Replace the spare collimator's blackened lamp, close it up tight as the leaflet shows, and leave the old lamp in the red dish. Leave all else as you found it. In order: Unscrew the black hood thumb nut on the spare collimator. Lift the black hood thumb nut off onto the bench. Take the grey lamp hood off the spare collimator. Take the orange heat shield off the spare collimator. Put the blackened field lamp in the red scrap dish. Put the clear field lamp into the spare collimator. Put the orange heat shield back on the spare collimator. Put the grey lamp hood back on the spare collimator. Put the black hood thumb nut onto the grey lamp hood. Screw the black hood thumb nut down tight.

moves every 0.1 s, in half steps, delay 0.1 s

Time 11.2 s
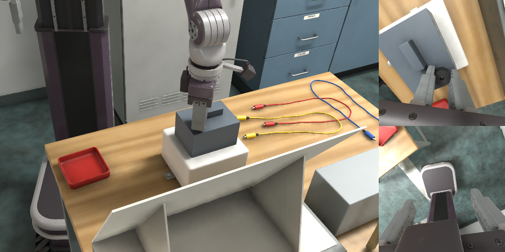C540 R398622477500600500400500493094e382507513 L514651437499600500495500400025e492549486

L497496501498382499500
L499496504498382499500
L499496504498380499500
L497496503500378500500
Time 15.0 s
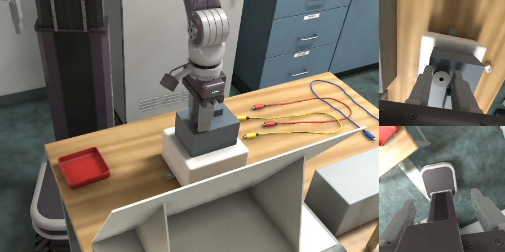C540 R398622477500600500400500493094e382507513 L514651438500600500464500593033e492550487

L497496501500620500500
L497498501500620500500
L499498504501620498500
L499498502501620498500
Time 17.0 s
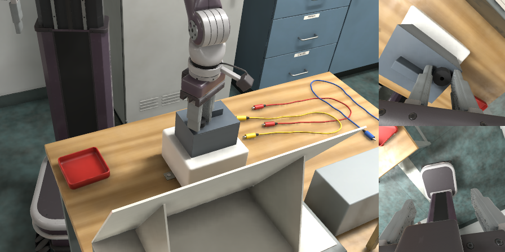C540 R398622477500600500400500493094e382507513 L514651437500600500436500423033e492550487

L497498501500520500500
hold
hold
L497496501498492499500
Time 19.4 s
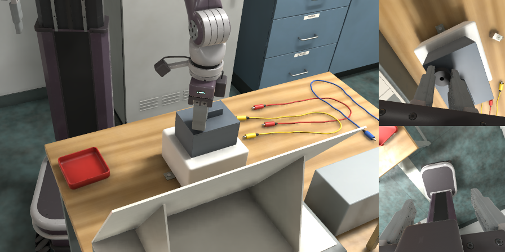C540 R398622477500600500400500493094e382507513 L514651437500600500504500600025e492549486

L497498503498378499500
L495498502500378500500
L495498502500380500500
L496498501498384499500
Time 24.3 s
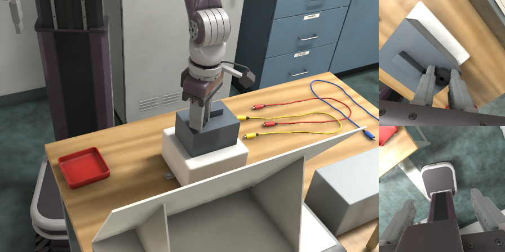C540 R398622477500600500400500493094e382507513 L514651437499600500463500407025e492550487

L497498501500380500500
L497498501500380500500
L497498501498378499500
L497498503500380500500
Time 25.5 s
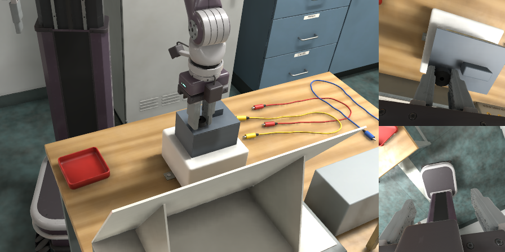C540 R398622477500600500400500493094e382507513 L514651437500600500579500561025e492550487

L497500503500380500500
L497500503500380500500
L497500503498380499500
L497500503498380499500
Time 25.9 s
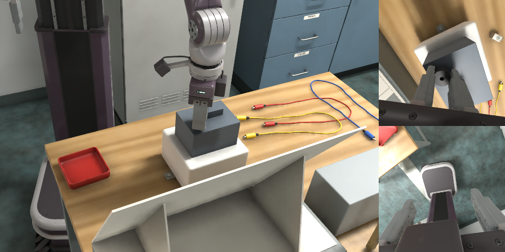C540 R398622477500600500400500493094e382507513 L514651437500600500504500600025e492550487

L497500503500380500500
L497500503498380499500
L497500503498380499500
L497500501500382500500
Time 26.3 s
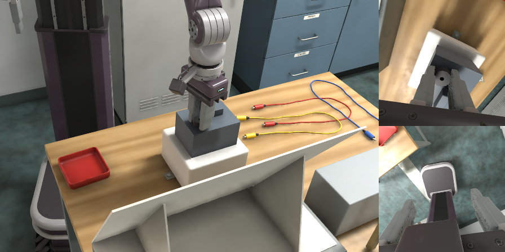C540 R398622477500600500400500493094e382507513 L514651437500600500426500567025e492550487

L497500501498394499500
L497500501498412499500
L497500501500436500500
L497500501500458500510
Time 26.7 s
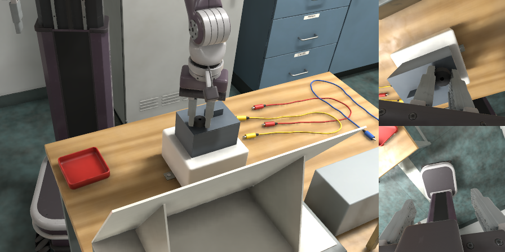C540 R398622477500600500400500493094e382507513 L514651437500600500400500503025e492550487

L497500501498480499508
hold
hold
hold
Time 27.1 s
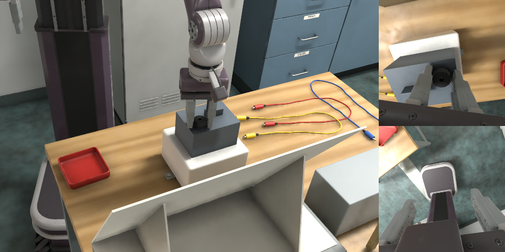C540 R398622477500600500400500493094e382507513 L514651437500600500401500490033e492550487

hold
L497498503500548500500
L497498501501596498500
L497498501501618498500
L497496501502620501500
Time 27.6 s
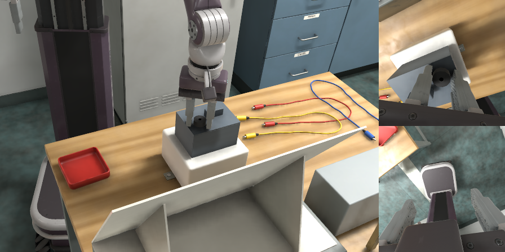C540 R398622477500600500400500493094e382507513 L514651437500600500403500522033e492550487

L499496504502620501500
L499498502500622500500
L499498502500622500500
L497498501500620500500
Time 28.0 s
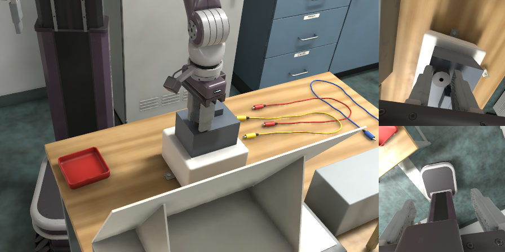C540 R398622477500600500400500493094e382507513 L514651437500600500455500589033e492550487

L497496501500620500500
L497496503500618500500
L499498504500620500500
L499498504501620498500
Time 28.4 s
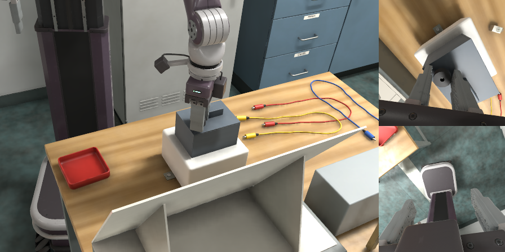C540 R398622477500600500400500493094e382507513 L514651437500600500539500592033e492550487

L497498501501618498500
L497498501502618501500
L497498501502620501500
L499498502500622500500
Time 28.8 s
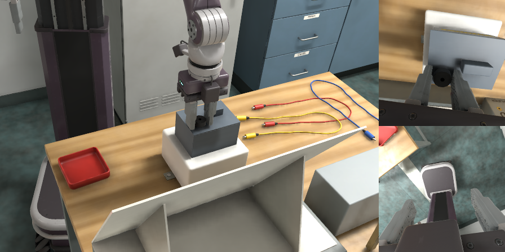C540 R398622477500600500400500493094e382507513 L514651437500600500595500530033e492550487

L499496502500620500500
L499496504501620498500
L497498501501620498500
L497498501500620500500
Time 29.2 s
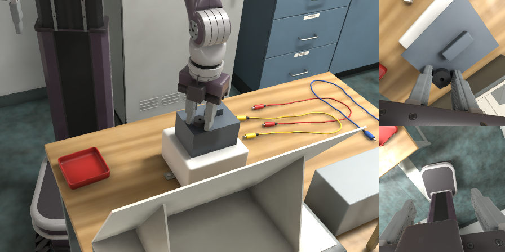C540 R398622477500600500400500493094e382507513 L514651437500600500584500446033e492550487

L497498501500620500500
L499496504500620500500
L497498503500620500500
L497498501500618500500
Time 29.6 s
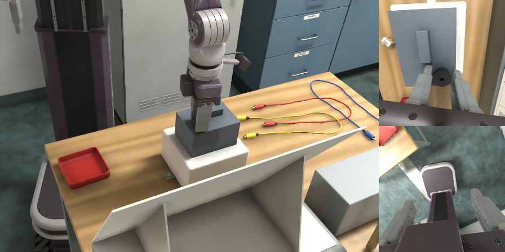C540 R398622477500600500400500493094e382507513 L514651437500600500513500401033e492550487

L497498501500606500500
L499496502500588500500
L499498504498564499500
L497498503498542499467
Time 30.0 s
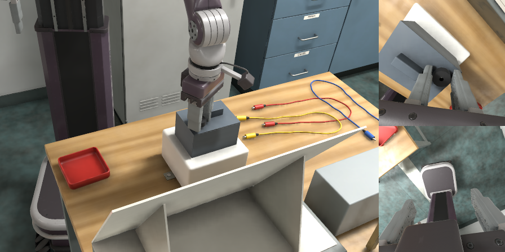C540 R398622477500600500400500493094e382507513 L514651437499600501441500419033e492551487

L497498503500520500500
hold
hold
L497498501500490500500
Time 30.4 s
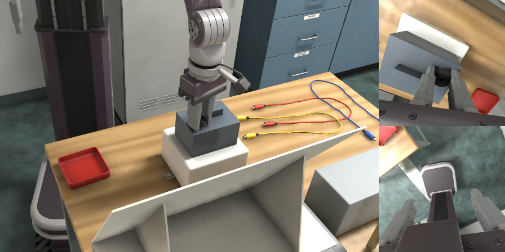C540 R398622477500600500400500493094e382507513 L514651437500600500426500432025e492550487

L497496501500450500500
L497496501500408500500
L497496501500386500500
L497496501500382500500
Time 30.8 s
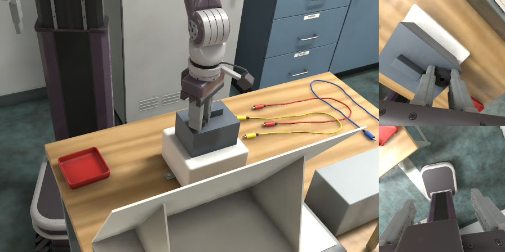C540 R398622477500600500400500493094e382507513 L514651437500600500454500411025e492550487

L497496501500380500500
L497496501500380500500
L497496501498380499500
L497496503498382499500
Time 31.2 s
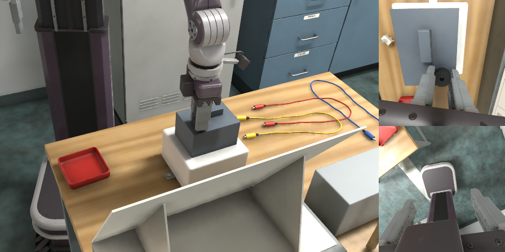C540 R398622477500600500400500493094e382507513 L514651437500600500537500407025e492550487

L497496503498380499500
L497496503498380499500
L497496503498382499500
L497496503498382499500
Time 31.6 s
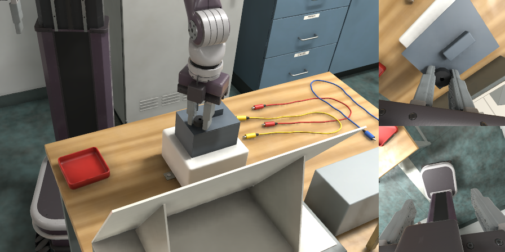C540 R398622477500600500400500493094e382507513 L514651437500600500595500468025e492550487

L497496503498380499500
L497496503498378499500
L497496503498380499500
L497494503498380499500
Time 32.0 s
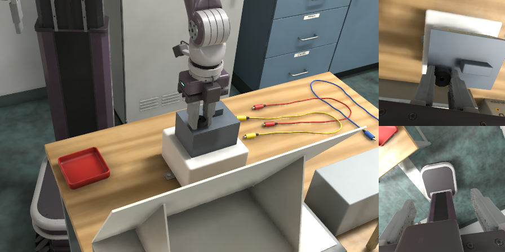C540 R398622477500600500400500493094e382507513 L514651437500600500586500551025e492550487

L497494503498380499500
L497494503498380499500
L495494502498380499500
L495494502498380499500
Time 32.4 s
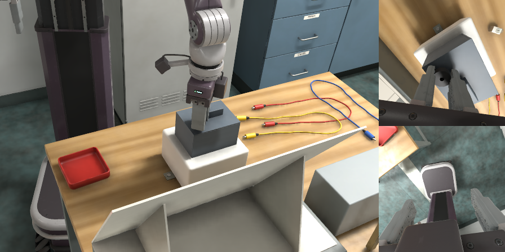C540 R398622477500600500400500493094e382507513 L515651437500600500516500599025e492550487

L495494502498380499500
L497496503500382500500
L497498501500380500500
L497498501500380500500
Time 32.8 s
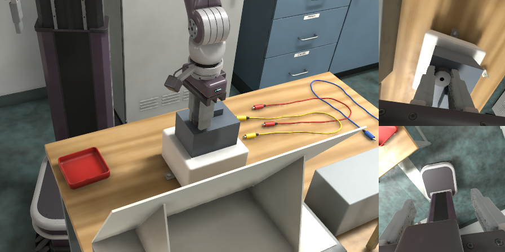C540 R398622477500600500400500493094e382507513 L514650437500600500435500576025e492550487

L497498501498380499500
L497496501498388499500
L497496501500428500500
L497496501500472500500
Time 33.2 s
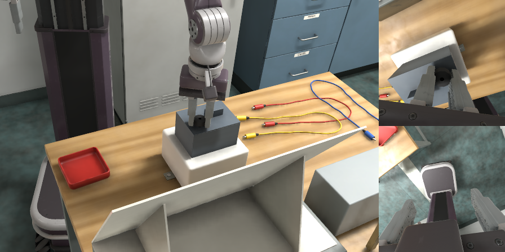C540 R398622477500600500400500493094e382507513 L514650437500600500400500502025e492550487

hold
hold
L497480503
L492464504500506500500
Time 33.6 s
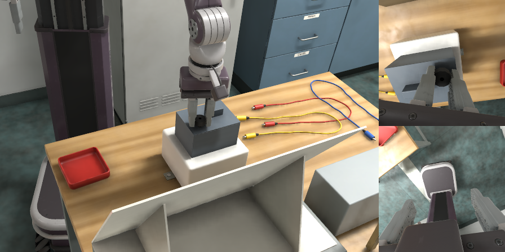C540 R398622477500600500400500493094e382507513 L514650437500600500401500489025e492550487

L475466510500526500500
L451484519500550500500
L425504526500578500500
L408520531502596501500
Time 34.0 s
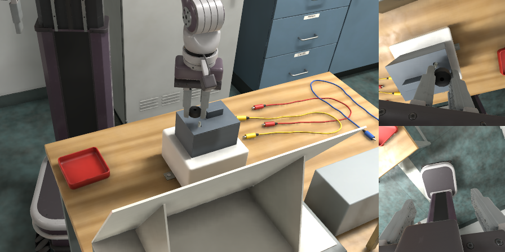C540 R398622477500600500400500493094e382507513 L510645439500600500400500507025e489544489

L404538532502604501500
L408550531500606500500
L420566529500606500500
L431576526502606501500
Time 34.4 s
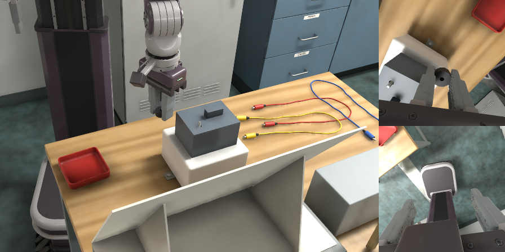C540 R398622477500600500400500493094e382507513 L491653445501600500431500572025e479542488

L446590521501606503500
L456598516499606502500
L471600511497604501500
L483600507498600499500
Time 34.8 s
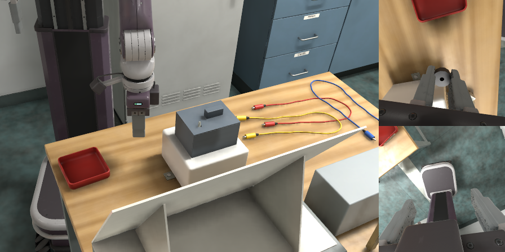C540 R398622477500600500400500493094e382507513 L479671450500600501500499600025e473553484

L492586506498578499500
L497566503500552500500
L499540502498524499500
L499524502
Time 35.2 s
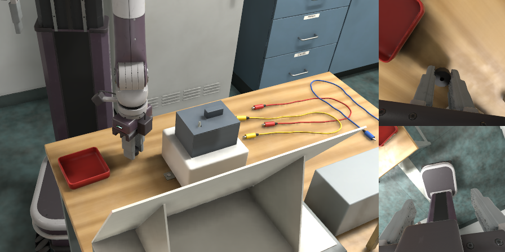C540 R398622477500600500400500493094e382507513 L477689451500600501555499584025e472569481

L499510502
L499506502
hold
hold
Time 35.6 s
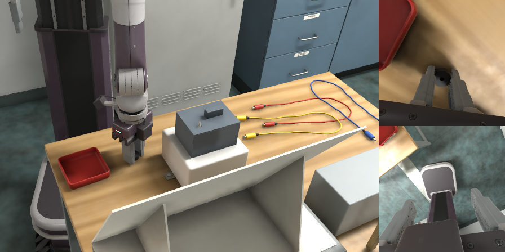C540 R398622477500600500400500493094e382507513 L477692451501600500557500582025e472572481

L500500500500500500500
hold
hold
hold
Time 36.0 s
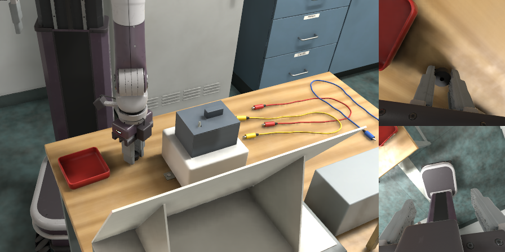C540 R398622477500600500400500493094e382507513 L477692450501600500558500582025e472572481

L499498502500500500500
hold
hold
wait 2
L499498502500500500515
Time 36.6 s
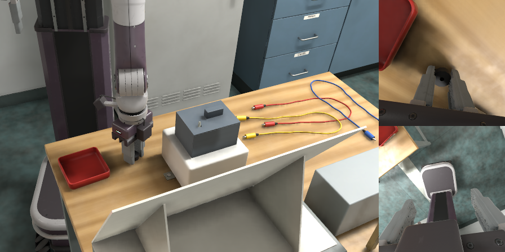C540 R398622477500600500400500493094e382507513 L477692450501600500558500581025e472572481

hold
hold
hold
L499488502
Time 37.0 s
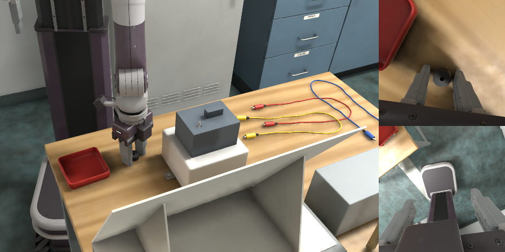C540 R398622477500600500400500493094e382507513 L477692450501600500558500581040e472572481

L499472502500498500500
L501446503500514500500
L501416503500542500500
L506396502500570500500
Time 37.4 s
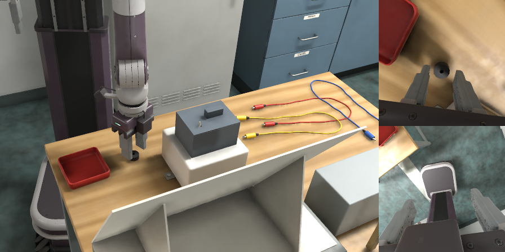C540 R398622477500600500400500493094e382507513 L477684450501600500564500577040e472566481

L515388501502586501500
L528386499502594501500
L540390500503596499500
L558400499503594499494
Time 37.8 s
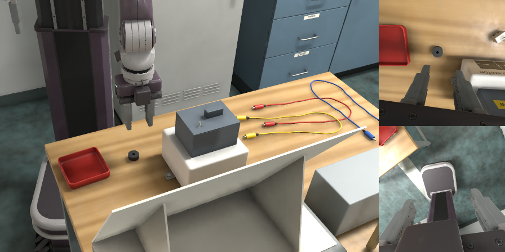C540 R398622477500600500400500493094e382507513 L481661450500600499596500526040e474547486

L575414497503594499500
L593432495503596499500
L606450495503596499500
L610466497501592498500
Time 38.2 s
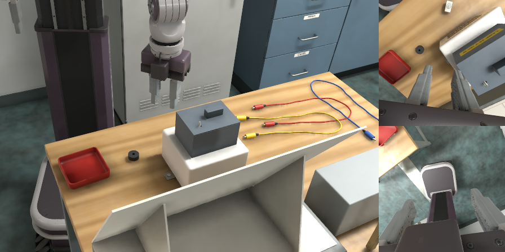C540 R398622477500600500400500493094e382507513 L497645449500600500591500460034e481536492

L608474496501588498500
L588484497501574498500
L566492498501556498500
L539498499501534498500
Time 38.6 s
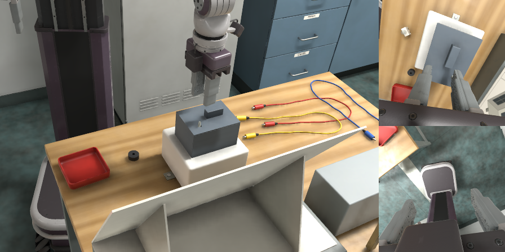C540 R398622477500600500400500493094e382507513 L518641447499600500554500416034e492538494

L515498501
hold
L497498501498500499500
L497498501
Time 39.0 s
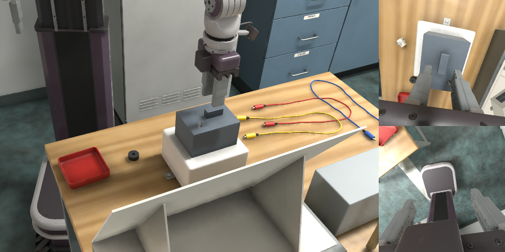C540 R398622477500600500400500493094e382507513 L521641447500600500545500411034e495539494

hold
hold
L499512502
L499528502
L499538502
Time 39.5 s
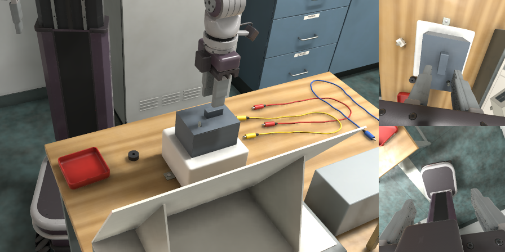C540 R398622477500600500400500493094e382507513 L521642447500600500545500411034e495540494

L497540501500498500500
L497534501
L497524501
L497512503
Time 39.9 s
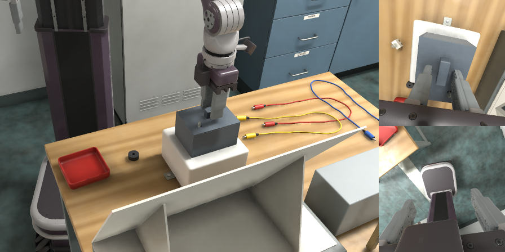C540 R398622477500600500400500493094e382507513 L521650447499600500546500411034e497546492

hold
hold
L499496502
L499496502501500498475
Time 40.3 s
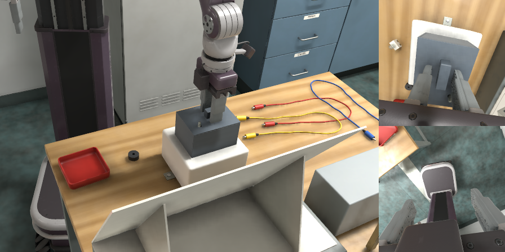C540 R398622477500600500400500493094e382507513 L521652447500600500546500411034e497547492

hold
L497498501
hold
hold
hold
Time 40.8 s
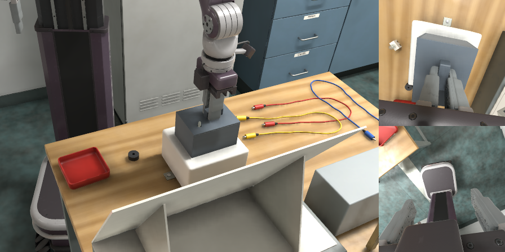C540 R398622477500600500400500493094e382507513 L521652447500600500546500411015e497547492

L497478501
L497456501
L497428501
L497410503
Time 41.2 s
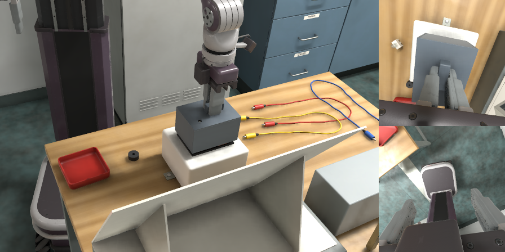C540 R398622477500600500400500493094e382507513 L521647447500600500546500411015e496544492

L497408503
L492424499
L474450484
L450474467
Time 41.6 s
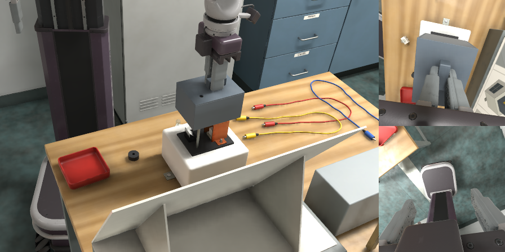C540 R398622477500600500400500493094e382507513 L520630446500600500546500411015e493534496

L423490449
L403496440
L396510435
L399528438497500501500
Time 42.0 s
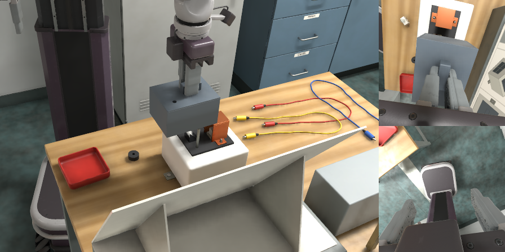C540 R398622477500600500400500493094e382507513 L504629435501600501546500411015e485534492

L415560446
L433586457
L453608471
L469616480
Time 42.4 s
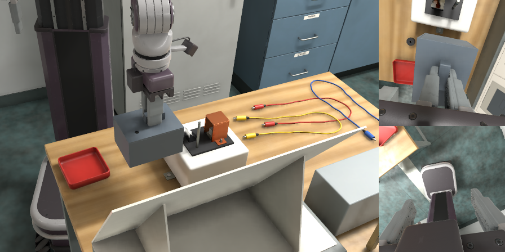C540 R398622477500600500400500493094e382507513 L488643425500600501546500411015e477546483

L482620491
L491612497
L496590501
L497566501
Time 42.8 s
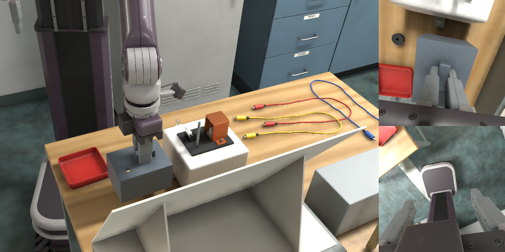C540 R398622477500600500400500493094e382507513 L484667423500600501546501411015e475566478

L499540502
L499524504
L499508502
hold
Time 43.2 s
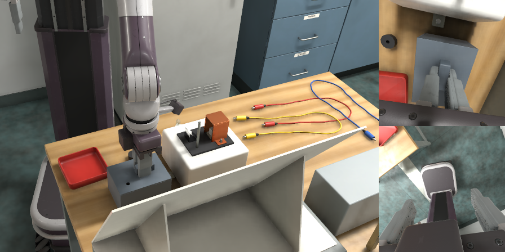C540 R398622477500600500400500493094e382507513 L484675422500600500546500411015e475576478

hold
hold
L499498502
hold
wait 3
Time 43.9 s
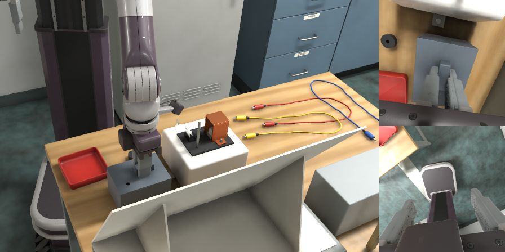C540 R398622477500600500400500493094e382507513 L484675422500600500546500411015e475576478

hold
hold
hold
L499498502500500500517
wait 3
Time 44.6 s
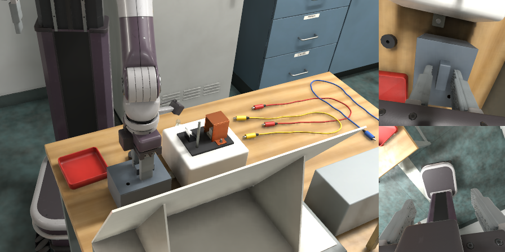C540 R398622477500600500400500493094e382507513 L484675422500600500546500411032e475576478

L499492504
L499476504
L501454504
L506424506
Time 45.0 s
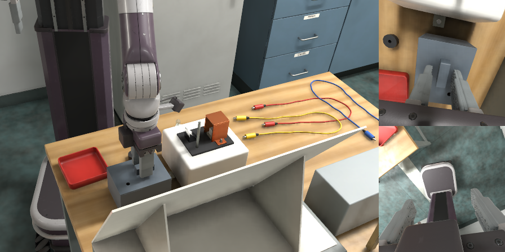C540 R398622477500600500400500493094e382507513 L484672423500600500546500411032e475574478

L518404515
L540402531
L564414546
L582438557
